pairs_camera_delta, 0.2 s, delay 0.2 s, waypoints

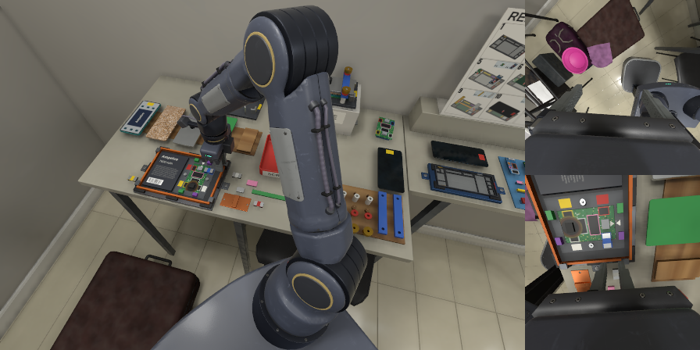R -124 -33 770, -1 57 82, 24 -80 55, 20. L -507 228 218, 0 57 82, 81 -49 33, 110. Base. Head -36 56. Camera 674, 0 -56 -83

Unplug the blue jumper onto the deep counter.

R: position x=-43 y=+8 z=+19 rotation rx=-0.3 ry=+0.5 rz=+0.6 | L: position x=+1 y=+0 z=+0 | base forward=+0 left=+0 turn_left=+0.0
